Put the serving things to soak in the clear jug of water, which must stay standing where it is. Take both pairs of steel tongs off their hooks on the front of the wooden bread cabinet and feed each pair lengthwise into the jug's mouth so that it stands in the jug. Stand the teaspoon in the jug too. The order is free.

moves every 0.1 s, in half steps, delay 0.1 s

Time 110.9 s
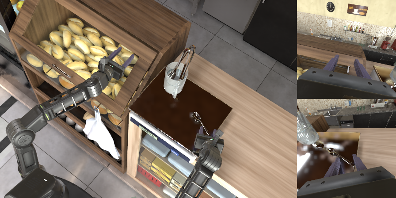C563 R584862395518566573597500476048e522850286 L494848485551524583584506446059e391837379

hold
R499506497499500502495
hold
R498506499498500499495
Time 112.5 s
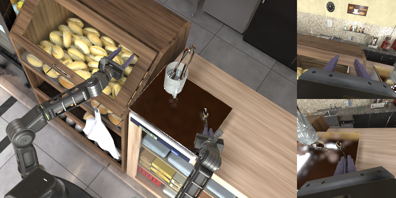C563 R584862395518567572597500476009e523850286 L495848485551524583584506446059e392837379

hold
hold
R498506499497500501500
hold
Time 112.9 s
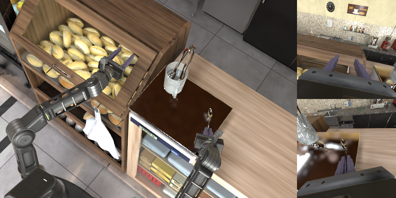C563 R584862395518566573597500476007e522850286 L495848485551524583584506446059e392837379

hold
R495496491e505506498
R494484484e507508494
R491468476500500500497e504504495
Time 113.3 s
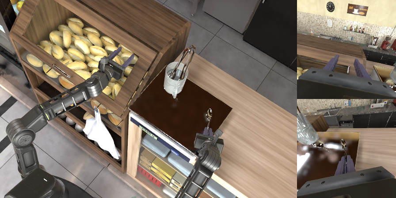C563 R584861395518567572597500476004e523851285 L495848486551524583584506446059e392837379

R491462472e502502496
R494472480e503502499
Re504500502
hold
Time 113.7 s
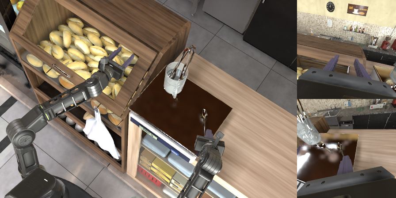C563 R583855390518567572597500476000e523851285 L495847485551524583584506446059e391837379

R496498498500500500540 L498498499
R494490493503496499540
R494484489503490499540
R496488489503492499540
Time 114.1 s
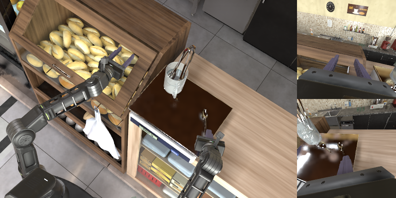C563 R583854389517566573598500478000e524852284 L495847485551524583584506446059e392837379

R495496496502496501540
R497498497500498500500
hold
hold
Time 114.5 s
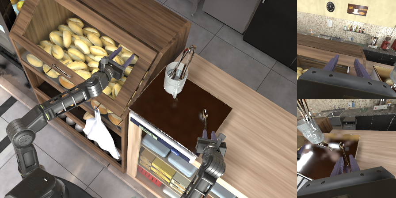C563 R583853389514565574598500481033e524852284 L495847485551524583584506446059e392837379

hold
R494512513498502499500
R492526527497504501500
R493530530
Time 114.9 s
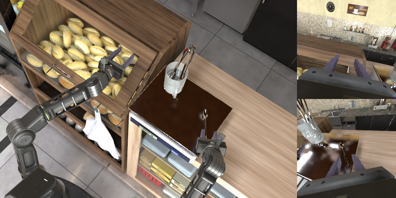C563 R582856391515566573598500480042e524852285 L495847485551524583584506446059e392837379

R496528524498502499500
R497524516
R498516510500500500500
R499508502
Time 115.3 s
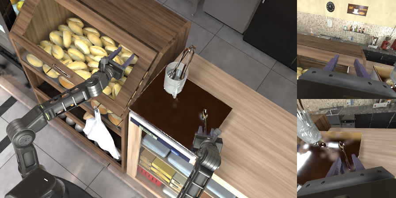C563 R582862396516567572598500479042e525853286 L495847485551524583584506446059e392837379

hold
Re506506501
R498502499500500500495
hold
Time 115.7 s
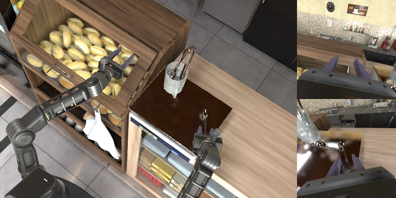C563 R582862396516567573598500479042e526854285 L495847485551524583584506446059e392837379

hold
R499502497498500499495
hold
R498502499500500500495
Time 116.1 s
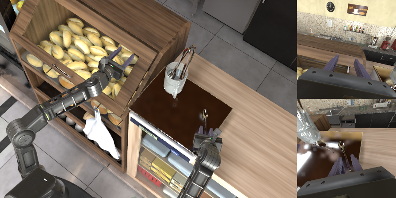C563 R582862396516567573598500479033e526854286 L495847485551524583584506446059e392837379

hold
R497502497500500500495
hold
R499502497497500501495
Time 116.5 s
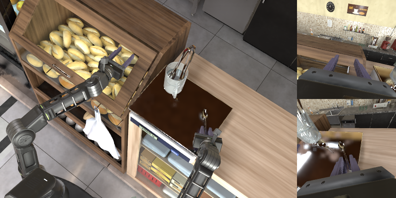C563 R582862396516566573598500479023e526854285 L495847485551524583584506446059e392837379

hold
R498502499500500500495
hold
R497502497500500500496
